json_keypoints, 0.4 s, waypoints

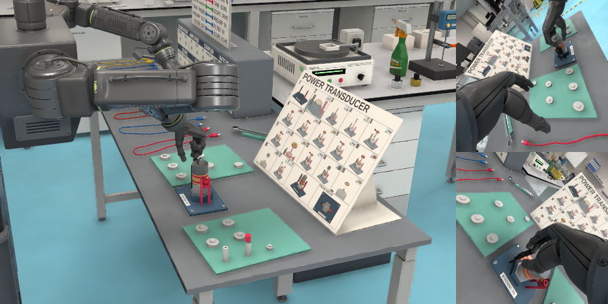R 405 7 115, 0 0 -100, 94 34 0, 20, tips 13 23 105, 20 56 105, 5 55 104, -9 34 55, -18 33 50. L 443 259 184, 0 -1 -100, -54 84 -1, 76, tips 13 5 105, 20 -83 105, 5 -84 105, -8 -34 56, -17 -33 50. Base. Camera 9 -1325 753, 32 85 -41, 94 -35 2
{"right": {"points": [404.7, 6.8, 234.5, 386.2, -0.2, 114.5, 423.8, 13.4, 114.6], "thumb": [12.5, 22.7, 104.7], "index": [19.6, 55.9, 105.2], "middle": [5.1, 54.7, 104.5], "ring": [-8.5, 33.9, 55.2], "little": [-18.1, 32.8, 49.7]}, "left": {"points": [442.9, 259.3, 303.6, 417.0, 298.8, 183.4, 469.1, 218.3, 183.9], "thumb": [13.0, 5.0, 104.8], "index": [20.5, -83.2, 105.3], "middle": [5.4, -83.7, 105.2], "ring": [-7.9, -34.0, 55.6], "little": [-17.4, -32.7, 50.3]}, "base": [0.0, 0.0, 0.000]}

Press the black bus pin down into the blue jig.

{"right": {"points": [404.6, 6.7, 226.6, 385.6, -0.4, 106.6, 424.0, 13.5, 106.7], "thumb": [12.6, 22.6, 104.7], "index": [20.5, 56.1, 105.3], "middle": [5.1, 57.9, 106.3], "ring": [-8.6, 34.0, 55.0], "little": [-17.4, 33.0, 49.1]}, "left": {"points": [442.8, 259.8, 303.3, 417.3, 299.1, 183.0, 469.2, 219.0, 183.7], "thumb": [13.0, 5.1, 104.9], "index": [20.4, -83.4, 105.3], "middle": [5.3, -82.9, 105.1], "little": [-17.2, -32.7, 50.4]}, "base": [-0.2, 0.3, 0.000]}
